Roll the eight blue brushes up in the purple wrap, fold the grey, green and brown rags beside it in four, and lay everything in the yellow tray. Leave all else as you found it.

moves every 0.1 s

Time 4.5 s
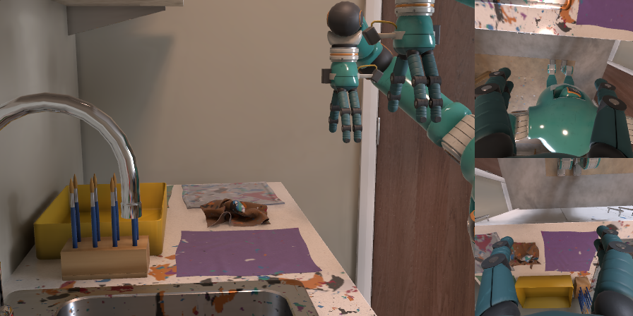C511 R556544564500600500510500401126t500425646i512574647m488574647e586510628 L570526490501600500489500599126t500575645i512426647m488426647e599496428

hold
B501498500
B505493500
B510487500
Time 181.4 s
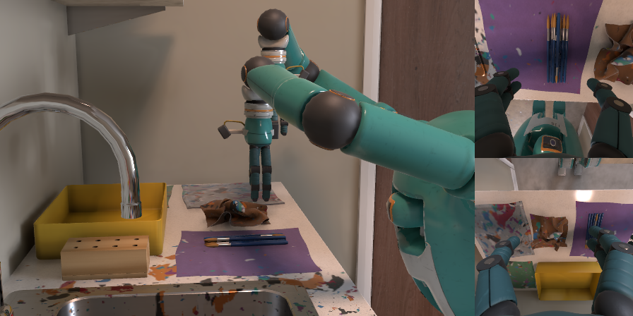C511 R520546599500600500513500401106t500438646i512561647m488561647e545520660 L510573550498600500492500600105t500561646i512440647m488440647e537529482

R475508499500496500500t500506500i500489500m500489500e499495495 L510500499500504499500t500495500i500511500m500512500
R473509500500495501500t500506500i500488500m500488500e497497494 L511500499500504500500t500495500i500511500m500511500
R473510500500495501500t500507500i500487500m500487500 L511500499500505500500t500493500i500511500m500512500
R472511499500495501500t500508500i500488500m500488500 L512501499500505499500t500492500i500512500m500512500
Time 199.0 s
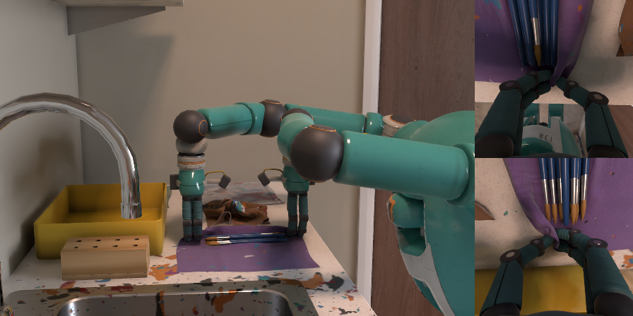C511 R474599557500600500508500400004t500489643i512511645m488511645e519544616 L531600563500600500493500600007t500512644i512488645m488488645e533544488

hold
Rm500503501
Ri500503501
hold
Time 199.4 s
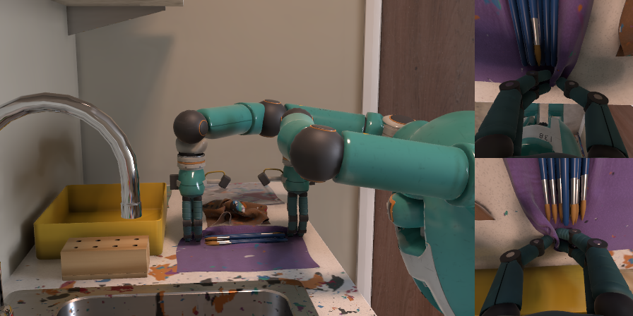C511 R474599557500600500508500400005t500489644i512511645m488512645e519544616 L531600563500600500493500600007t500512644i512488645m488488645e533544488

hold
hold
hold
hold
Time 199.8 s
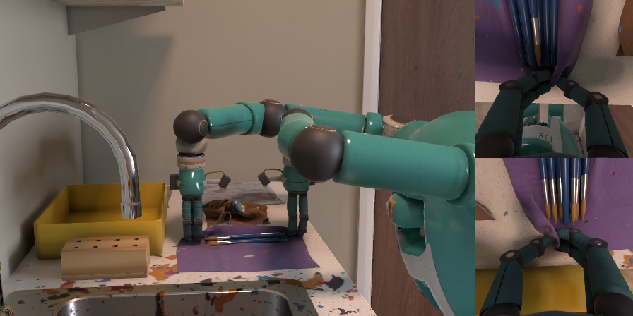C511 R474599557500600500508500400005t500489644i512512645m488512645e519544616 L531600563500600500493500600007t500512644i512488645m488488645e533544488

hold
hold
hold
hold
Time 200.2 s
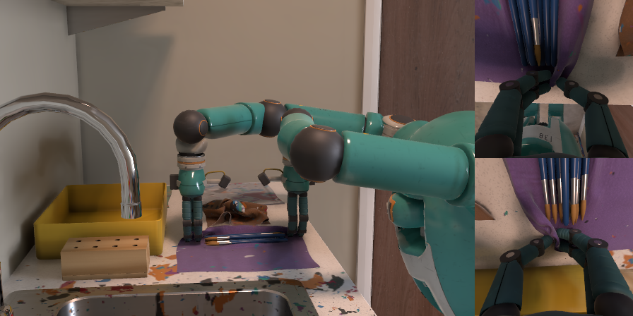C511 R474599557500600500508500400005t500489644i512512645m488512645e519544616 L531600563500600500493500600007t500512644i512488645m488488645e533544488

hold
hold
hold
hold
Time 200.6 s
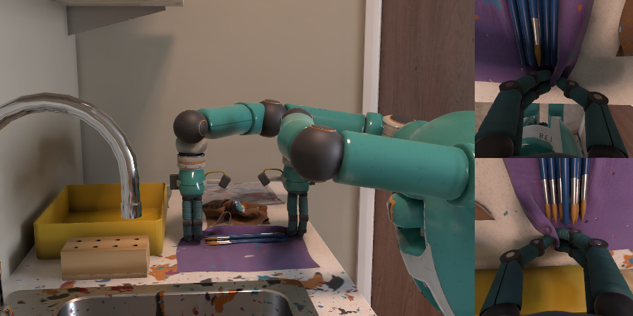C511 R474599557500600500508500400005t500489644i512512645m488512645e519544616 L531600563500600500493500600007t500512644i512488645m488488645e533544488

hold
hold
hold
hold
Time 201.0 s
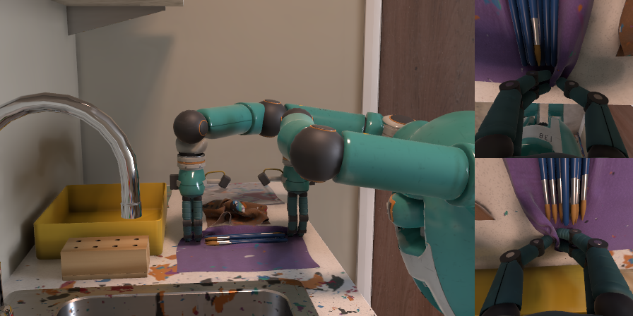C511 R474599557500600500508500400005t500489644i512512645m488512645e519544616 L531600563500600500493500600007t500512644i512488645m488488645e533544488

Rt500496502
R499503500t500497502i500501502m500501502 L500503499i500499501m500499501
Rt500500501i500500501m500500501 Lt500499500i500501500
Rt500506498i500496499m500496499 L500502500t500494498i500504499m500503499
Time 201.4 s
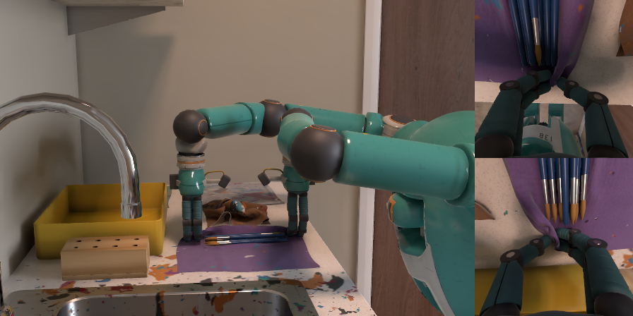C511 R474599557500600500508500400006t500489644i512511646m488512646e519544616 L531600563500600500493500600007t500512644i512488645m488488645e533544488

R500503501t500509497i500493498m500493498 Lt500491497i500507498m500506498
Rt500508497i500494498m500494498 Lt500492497m500506498
Ri500495499m500495499 L500502500t500493498i500506498m500505499
Rt500503499i500496499m500498499 Lt500495498m500504499
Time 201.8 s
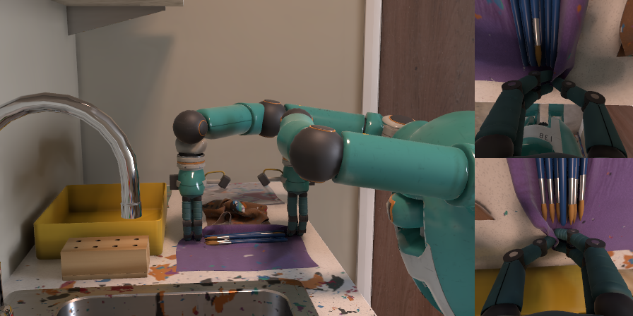C511 R474599557500600500508500400000t500494643i512508645m488507645e519544616 L531600563500600500493500600000t500506642i512492645m488492644e532544488

Rt500502500i500498500m500499500 L500502500
R499503500t500501500i500499500m500500501 Lt500498500i500503500m500502500
Rt500499501i500500501m500501501 L500503500t500499500i500502500m500501500
Rt500500501i500499500 Li500503500m500502500
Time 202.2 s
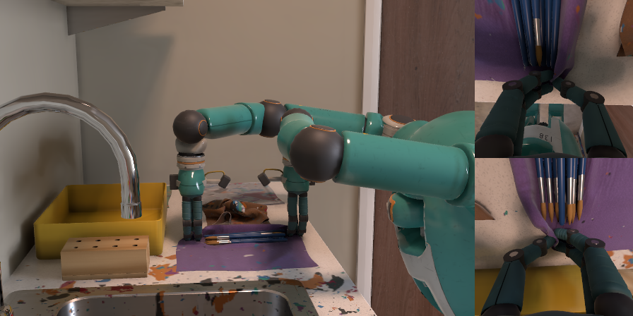C511 R474599557500600500508500400000t500493644i512508645m488507645e519544616 L531600563500600500493500600000t500506643i512492645m488492645e533544488

Rt500503499i500497499m500498499 L500503500t500494498i500505499m500505499
Rt500504498i500496499m500497499 Lt500494497i500506498m500505498
Rt500508497i500493498m500494498 L500502500t500493497i500507498m500506498
R500502501t500509496i500492497 Lt500492497
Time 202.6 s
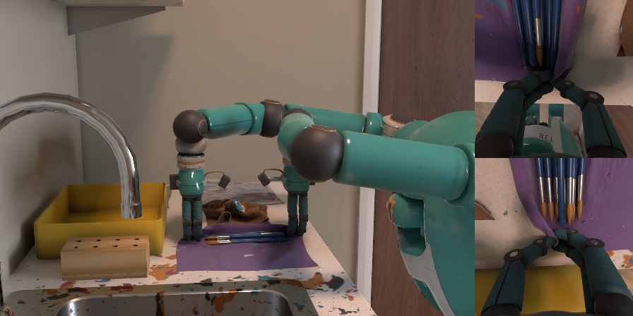C511 R474599557500600500508500400000t500494644i512508645m488507645e519544616 L531600563500600500493500600000t500506643i512492645m488493645e533544488

hold
Rm500494497 Lm500506498
R499503500 Lt500492496i500507497m500507497
Li500508497
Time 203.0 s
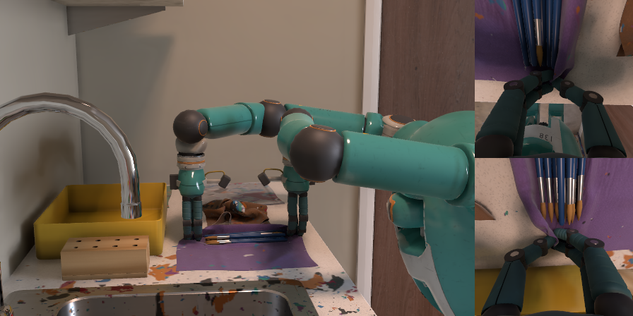C511 R474599557500600500508500400000t500494644i512508645m488506645e519544616 L531600563500600500493500600000t500506643i512492645m488492645e533544488

Rm500494498
hold
hold
R499501500 L500501500
R499498500 L500499499
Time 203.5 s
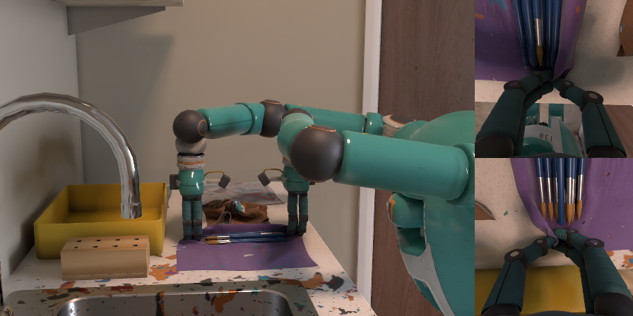C511 R474599557500600500508500400000t500494644i512508645m488506645e519544616 L531600563500600500493500600000t500506643i512493645m488492645e533544488

R500496499t500509496 L500496499
R500494498 L500494499
R500493498 L500493499
R500493499i500492497 L500493498
